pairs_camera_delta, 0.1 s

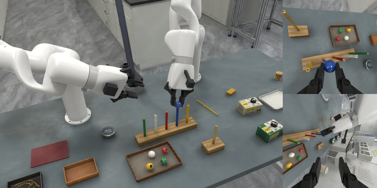R -25 -19 862, 85 21 48, 44 -79 -44, 44. L 149 25 1018, -11 98 15, -96 -7 -27, 26. Camera 1653, -5 -79 -61

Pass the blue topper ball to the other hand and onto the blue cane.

R: position x=+0 y=+0 z=+0 rotation rx=+0.0 ry=-0.1 rz=+0.0 | L: position x=-1 y=+3 z=+2 grip=-9
